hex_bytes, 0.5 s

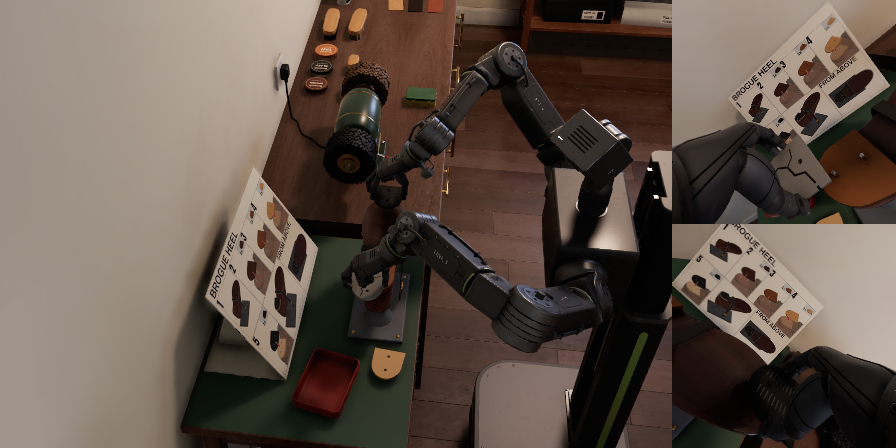R 99 1242 1405, 0 100 0, -99 0 15, 62, tips 13 4 105, 20 79 107, 4 78 105, -8 36 47, -18 35 43. L 40 1245 1124, 0 100 0, 100 0 -3, 62, tips 13 -3 105, 20 -78 105, 4 -78 105, -8 -34 48, -18 -34 44. Base. Camera 1461, -2 69 72, 100 2 0

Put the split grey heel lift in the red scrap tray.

8058007FF8008008006CF80080080080080080080080080080080080080080080049D57CB387F780755E69E8008008008008008008008008007F47F47F67FD7F47F3800800800
